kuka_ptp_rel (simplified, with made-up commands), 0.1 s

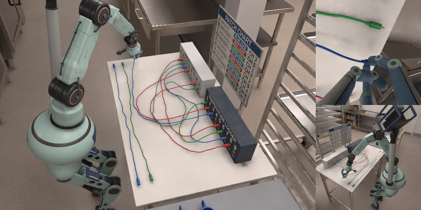R joints -44 22 109 18 22 -48, 347 422 57, 11 41 -90, 25 87 43, 17, tips 0 28 101, 11 2 143, -11 1 143. Torso joints 222. Base. Camera 131 -1050 1037, 18 71 -68, 97 -24 0

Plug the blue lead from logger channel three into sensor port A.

PTP_REL {A1 0.40, A2 0.24, A3 -0.80, A4 -3.32, A5 -0.59, A6 6.59}
GRIP(2.5)
